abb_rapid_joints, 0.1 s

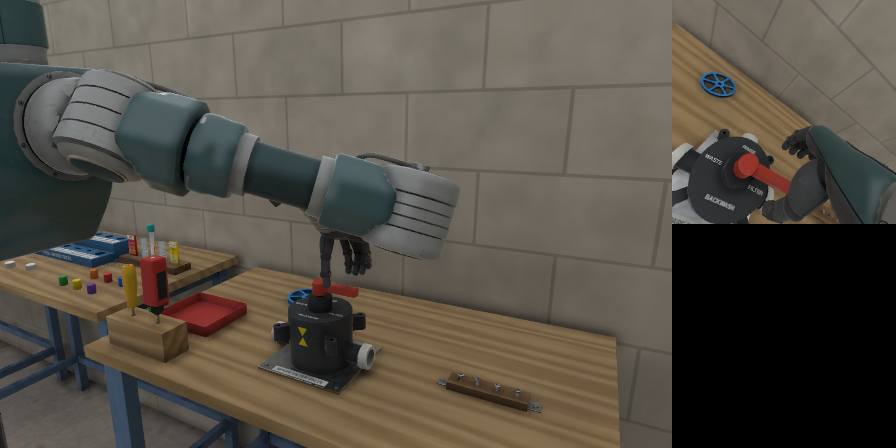R joints 57 60 -73 119 36 -71 66, 518 -190 205, 0 -1 -100, 100 -6 0, 76, tips 15 1 124, 21 92 126, 4 92 125, -12 93 121, -28 94 107. Torso joints 842. Base. Camera -266 -640 538, 84 49 -24, 50 -87 -1
MoveAbsJ [56.6,59.8,-72.7,118.5,36.2,-70.7,66.5], vmax, fine, tool0;
g_MoveTo 76.1;
Set_thumb [14.9,1.2,124.1];
Set_index [21.1,92.2,125.5];
Set_middle [4.0,92.5,125.3];
Set_ring [-12.5,93.1,121.5];
Set_little [-28.0,94.0,107.5];
Set_torso [842.0];
Set_base [0.0,0.0,0.0];

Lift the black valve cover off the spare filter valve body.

MoveAbsJ [59.7,56.0,-73.8,120.3,37.6,-74.0,67.1], vmax, fine, tool0;
g_MoveTo 76.3;
Set_thumb [15.0,1.1,124.1];
Set_index [21.1,91.8,125.8];
Set_middle [4.0,92.7,125.3];
Set_ring [-12.5,92.4,121.5];
Set_little [-28.1,94.3,107.4];
Set_torso [840.9];
